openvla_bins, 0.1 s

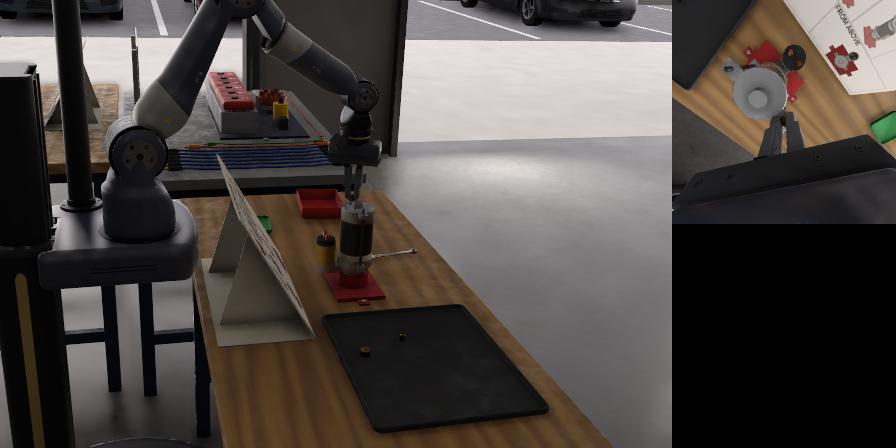R 37 -70 1750, -5 93 36, -98 -12 18, 9. Base. Camera 783, 4 -93 -36

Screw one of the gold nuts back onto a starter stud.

128 128 129 126 165 142 1 128 128 128
